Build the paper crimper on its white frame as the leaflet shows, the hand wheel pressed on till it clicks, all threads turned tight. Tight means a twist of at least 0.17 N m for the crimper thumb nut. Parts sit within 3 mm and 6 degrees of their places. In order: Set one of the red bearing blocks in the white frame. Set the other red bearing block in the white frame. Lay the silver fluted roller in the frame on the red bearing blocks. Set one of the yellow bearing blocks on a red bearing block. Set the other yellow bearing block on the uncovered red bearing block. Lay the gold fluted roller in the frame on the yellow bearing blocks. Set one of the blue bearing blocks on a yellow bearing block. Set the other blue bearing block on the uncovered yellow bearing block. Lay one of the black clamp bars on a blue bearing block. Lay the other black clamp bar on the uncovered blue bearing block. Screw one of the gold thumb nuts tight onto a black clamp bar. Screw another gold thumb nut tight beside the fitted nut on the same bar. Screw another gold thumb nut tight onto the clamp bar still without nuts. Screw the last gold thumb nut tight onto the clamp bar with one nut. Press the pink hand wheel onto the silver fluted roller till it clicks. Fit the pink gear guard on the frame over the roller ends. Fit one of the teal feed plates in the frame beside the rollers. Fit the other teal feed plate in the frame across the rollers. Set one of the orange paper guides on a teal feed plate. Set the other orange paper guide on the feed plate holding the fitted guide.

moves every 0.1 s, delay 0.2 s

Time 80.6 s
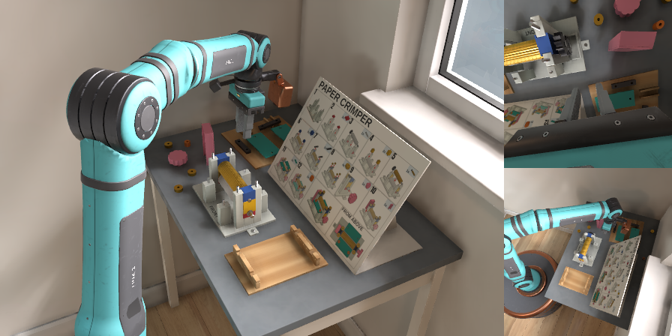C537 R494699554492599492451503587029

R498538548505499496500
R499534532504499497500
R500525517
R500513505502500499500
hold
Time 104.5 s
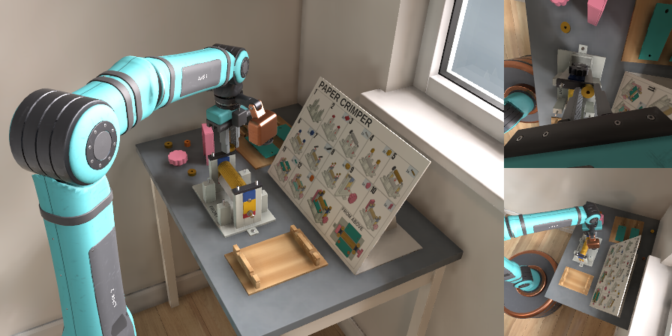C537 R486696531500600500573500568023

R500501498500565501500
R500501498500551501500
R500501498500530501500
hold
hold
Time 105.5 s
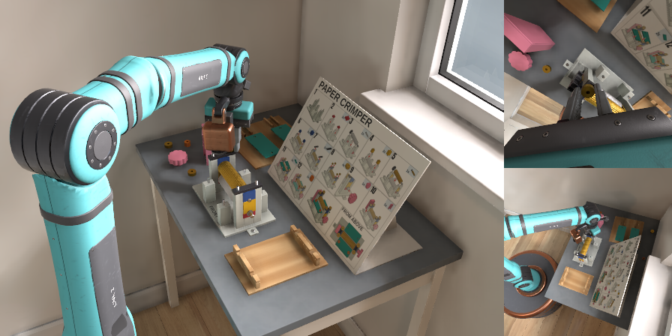C537 R486696531500600500598500481033

R500498499500436500500
R500498499500435500500
R499498499501435500500
R499499499501435500500
R500499498501435500500
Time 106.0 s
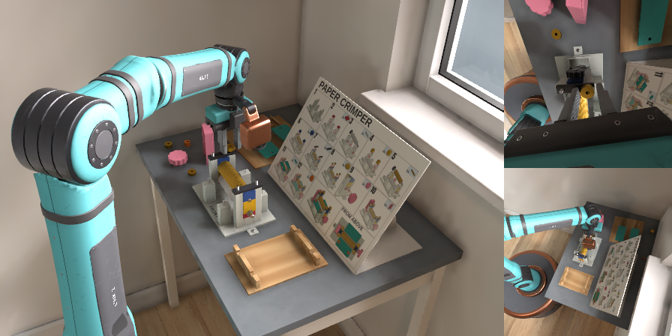C537 R486696531500600499576501566031

R500499499500435500500
R500498499500435500500
R500498499500435500500
R500499499501435500500
R500499498501435500500
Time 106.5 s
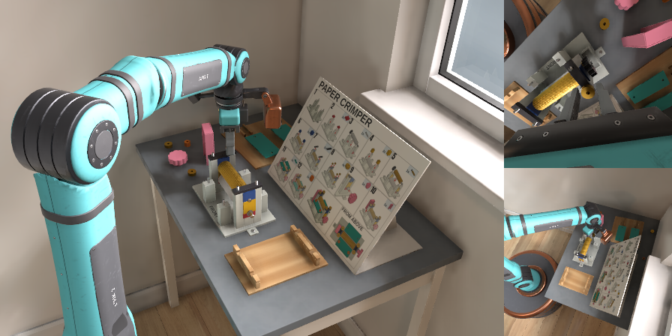C537 R486696531500600499484501599031

R500499498501435500500
R500498499501435500500
R500499499500435500500
R500499499500435500500
R500499499500435500500
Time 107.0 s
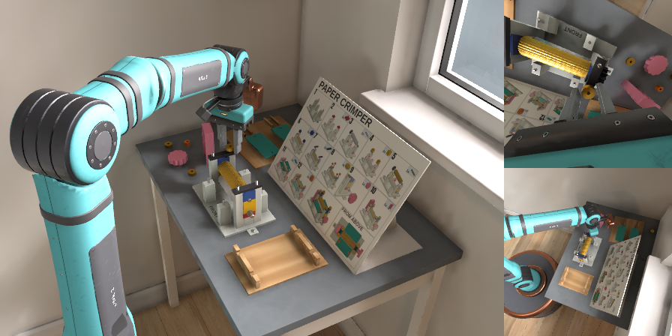C537 R486696531500600500408500539031

R500498499500435500500
R500498499500435500500
R500499499500435501500
R500499499500434501500
R500499499500435501500
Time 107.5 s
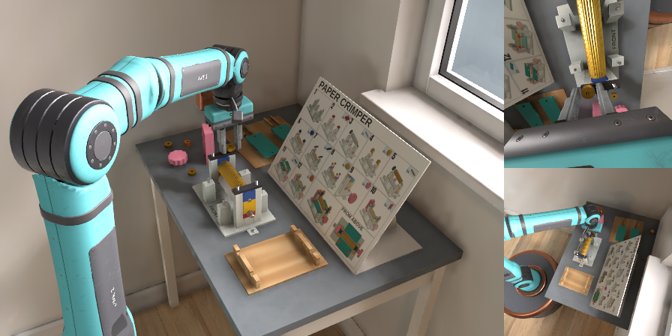C537 R486696531501600500418500442031

R499498499500435500500
R499499499500435500500
R500499499500435500500
R500499499500435500500
R500498499500435500500
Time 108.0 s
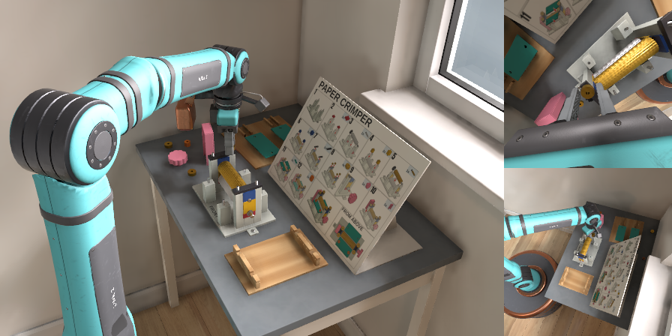C537 R486696531500600500506500400031

R500498499500435500500
R500499499500449500500
R500499499500471500500
hold
hold
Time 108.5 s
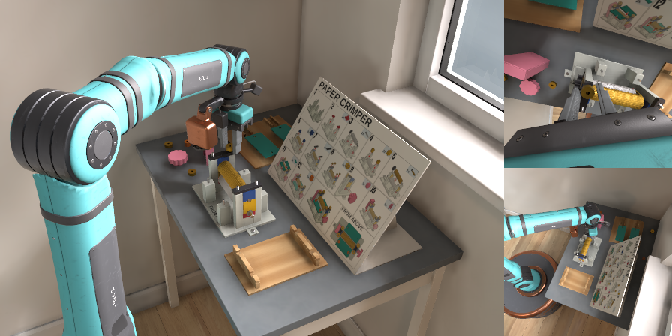C537 R486696531499600500583500444031

hold
R500499499500522500469
R500499499500545500500
R500499499500561500500
R500499498500565500500
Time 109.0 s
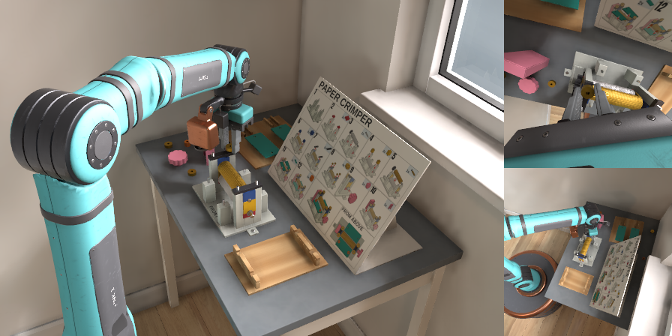C537 R486696531499600500578500437022

R500499498500565500500
R500499498500565500500
R500499498500565500500
R500499498500565500500
R500499498500565500500
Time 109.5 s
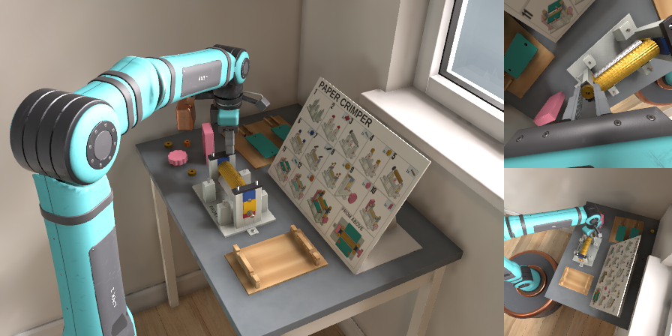C537 R486696531500600500479500402021

R500499498500565500500
R500499498500565500500
R500499498500565500500
R500499498500565500500
R500499498500566500500
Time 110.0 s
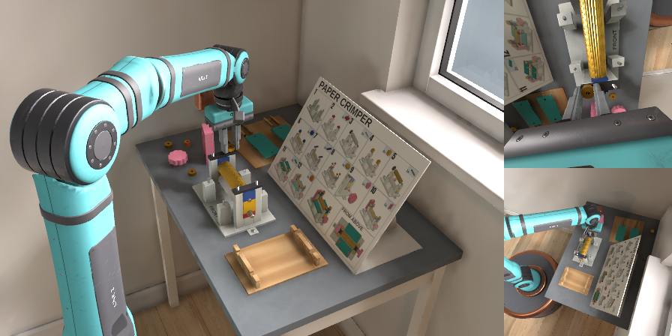C537 R486696531500600500406500466021

R500499498500566500500
R500499498500565500500
R500499498500565500500
R500499498500565500500
R500499498500565500500
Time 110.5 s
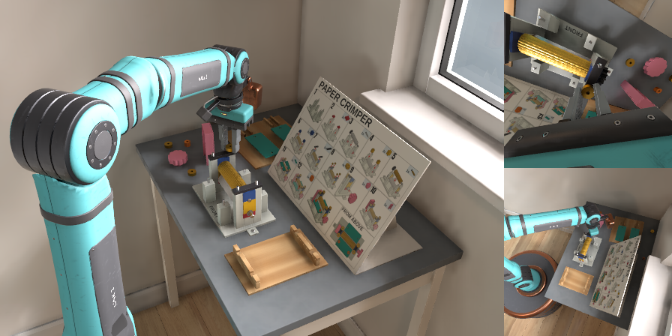C537 R486696531500600500416500554021

R500499498500565500500
R500499498500565500500
R500499498500565500500
R500499498500565500500
R500499498500565500500
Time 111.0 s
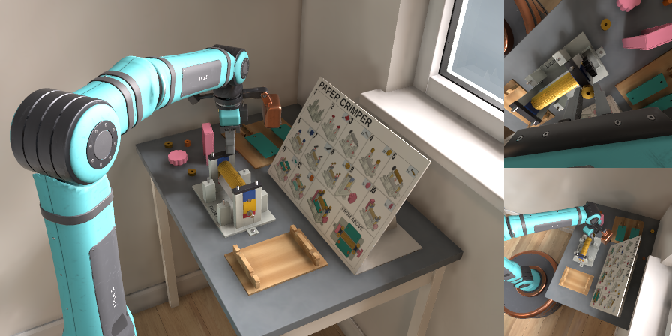C537 R486697531500600500511500599021

R500499498500565500500
R500499498500565500500
R500499498500565500500
R500499498500565500500
R500499498500565500500
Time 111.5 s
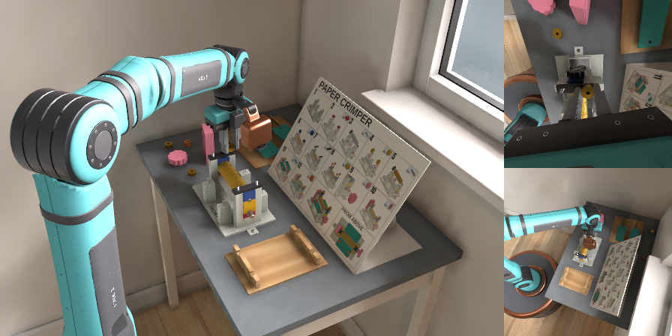C537 R486697531500600500586500552021

R500499498500551500500
R500499498500530500500
hold
hold
hold
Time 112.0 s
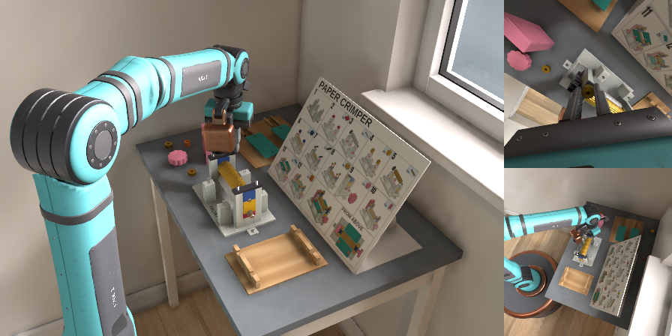C537 R486697531500600500598500479021

R500499498500496500510
R500499498500477500500
R500499499500455500500
R500499499500440500500
R500499499500436500500
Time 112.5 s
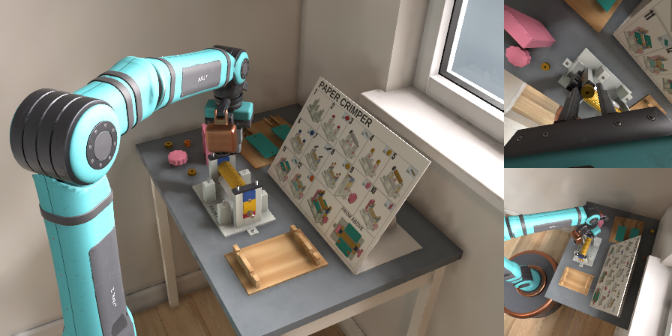C537 R486697531500600500600500492031

R500498499500435500500
R500498499500435500500
R500498499500435500500
R499499499500435500500
R499499499500435500500
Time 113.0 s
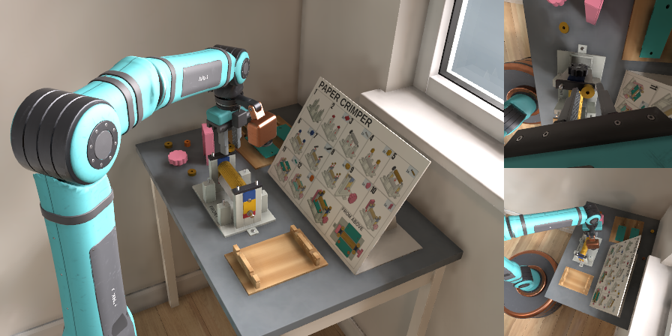C537 R486697531500600500561501579031

R500499499500435500500
R500499498501435500500
R500498498501435500500
R500498498501435500500
R500498499500435500500
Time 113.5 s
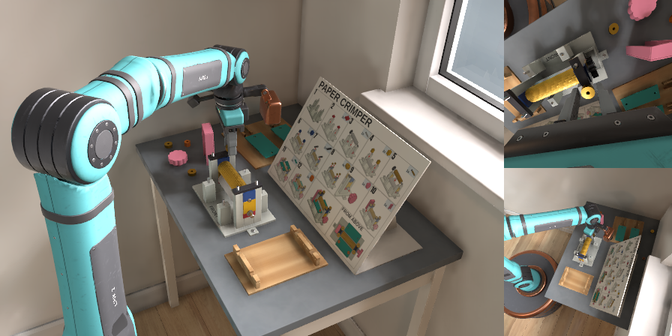C537 R486697531500600499465501594031

R500499499500435500500
R500499499500435500500
R500499499501435500500
R500499499501435501500
R500499499500435501500
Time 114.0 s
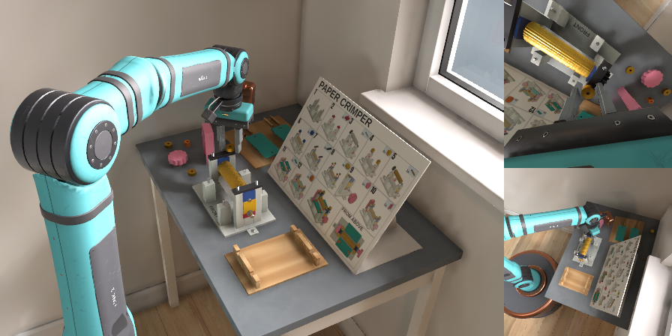C537 R486697531500600499402501520031

R500499499500435500500
R500499499500435500500
R500498499500435500500
R500498499500435500500
R500499499500435500500
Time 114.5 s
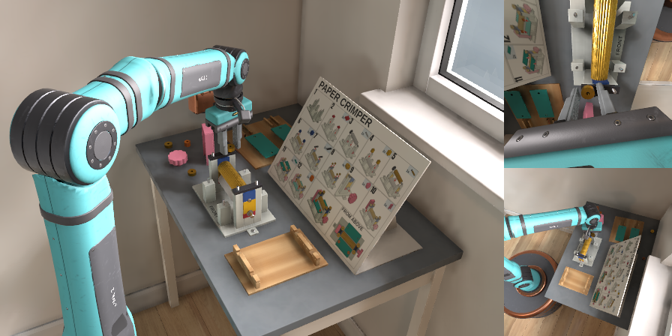C537 R486697531500600500432500427031

R499499499500435500500
R500499499500435500500
R500499499500435500500
R500499499500435500500
R500499499499435500500
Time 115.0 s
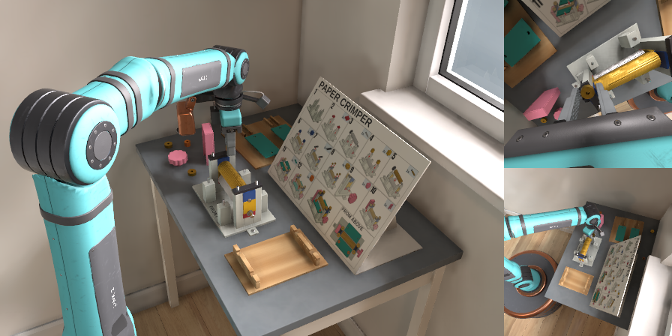C537 R486697531500600500526500403031

R500498499499449500500
R500498499500470500500
hold
hold
hold
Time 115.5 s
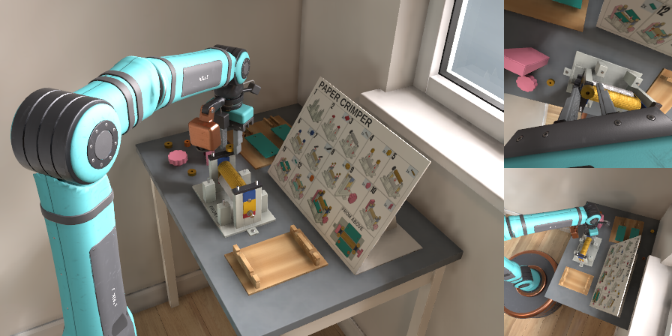C537 R486697531499600500585500448031

R500499499500504500469
R500499499500523500500
R500499499500544500500
R500499499500560500500
R500499499500565500500
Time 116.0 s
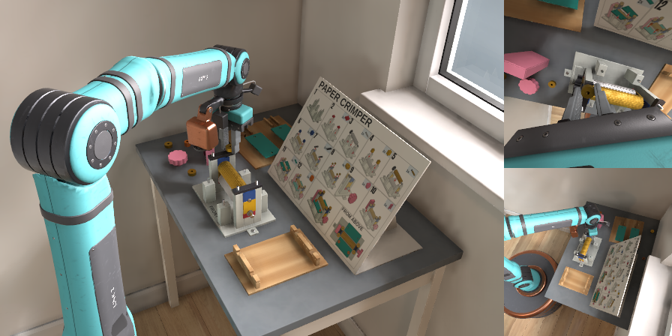C537 R486697531500600500577500436023

R500499499500565500500
R500499498500565500500
R500499498500565500500
R500499498500565500500
R500499498500565500500
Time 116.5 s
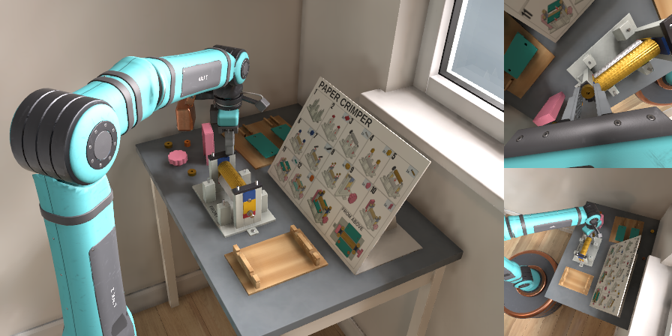C537 R486697531500600500488500401023

R500499498500565500500
R500499498500565500500
R500499498500565500500
R500499498500565500500
R500499498500565500500
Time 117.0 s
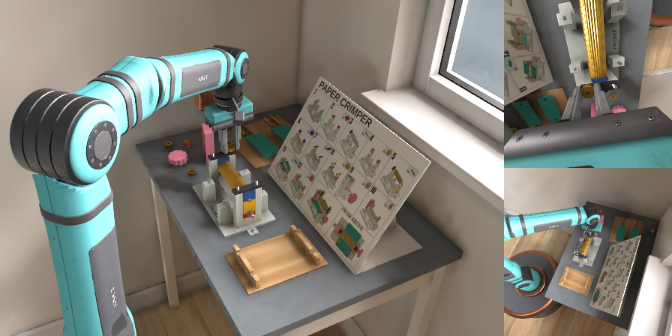C537 R486697531500600500410500457023

R500499498500565500500
R500499498500565500500
R500499498500565500500
R500499498500565500500
R500499498500565500500
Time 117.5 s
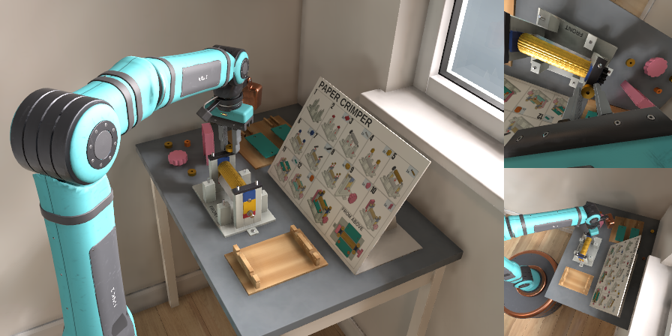C537 R486697531500600500422500562023

R500499498500565500500
R500499498500565500500
R500499498500566500500
R500499498500566500500
R500499498500565500500
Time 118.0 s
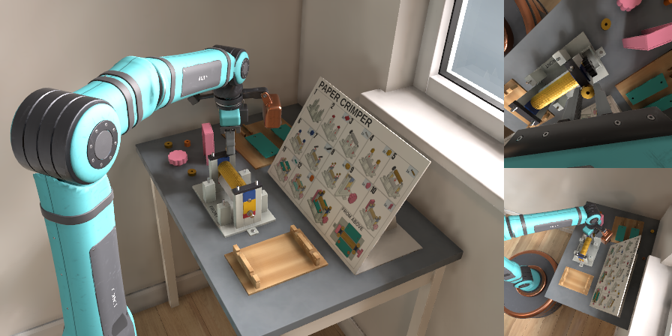C537 R486697531500600500501500600023

R500499498500565500500
R500499498500565500500
R500499498500565500500
R500499498500565500500
R500499499500565500500
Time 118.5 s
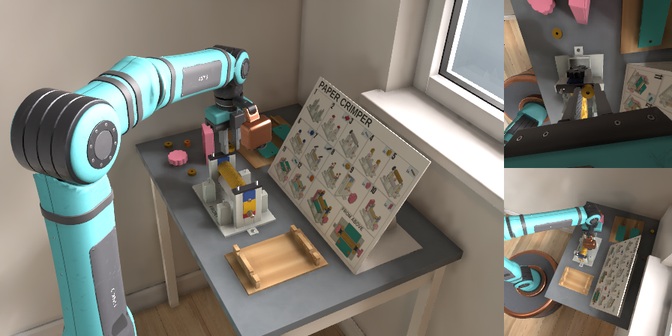C537 R486697531500600500586500552023

R500499499500551500500
R500499499500529500500
hold
hold
hold
